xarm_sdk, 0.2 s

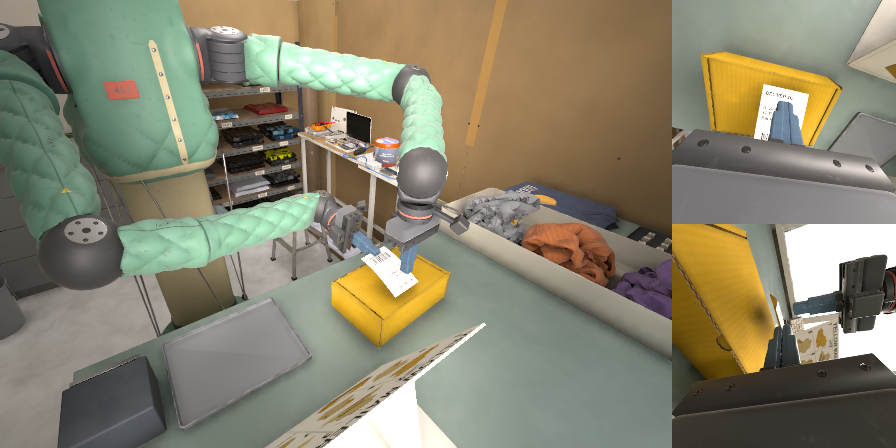R 657 326 132, 98 10 -17, 17 1 99, 0. L 750 337 148, 0 0 -100, 11 -99 0, 0. Base. Camera 1095 -71 560, -71 47 -51, 55 83 0
right.set_servo_cartesian([656.5, 326.1, 132.4, 99.7, -0.3, 95.7])
right.set_gripper_position(0)
left.set_servo_cartesian([749.9, 336.9, 148.4, 179.8, 0.1, 6.0])
left.set_gripper_position(0)
base.move(0.0, 0.0, 0.0)

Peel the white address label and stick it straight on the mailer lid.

right.set_servo_cartesian([653.7, 326.0, 116.6, 99.9, 0.1, 95.7])
left.set_servo_cartesian([742.1, 336.1, 130.6, 179.8, 0.0, 6.0])
